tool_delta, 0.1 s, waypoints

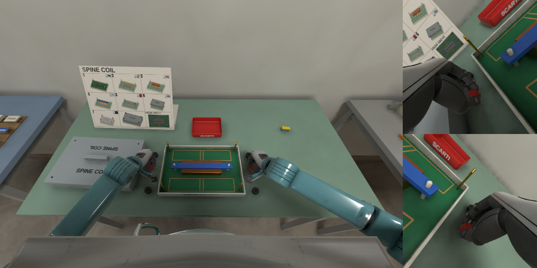R 217 633 292, 0 100 -1, 1 1 100, 10, tips 15 35 124, 24 60 125, 5 61 125. L -213 631 296, 0 100 0, -1 0 -100, 10, tips 15 -34 123, 25 -58 125, 6 -60 125. Base. Head 0 53. Camera 667, 0 80 60, 100 0 0

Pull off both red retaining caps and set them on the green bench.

R500501518500500499490t502525490i498488495m500489495 L500501518500500500490t502478491i497512495m500511495 B500501500 E497502
